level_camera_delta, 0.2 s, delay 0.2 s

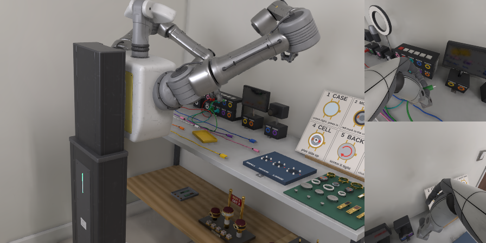R 433 259 1648, 6 81 58, 99 0 -10, 22, tips 15 24 122, 17 77 124, 7 47 80, -11 44 71. L 226 519 1891, 52 84 -16, -14 -10 -99, 0, tips 18 -41 122, 19 -61 123, 7 -49 68, -11 -46 60. Base. Camera 655, 2 32 95, 100 -6 0

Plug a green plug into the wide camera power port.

R500500500500500500501t500499500m499500499r500500500 L443500583503480503500t504467480i507531476m500500500r500500501 B500500500
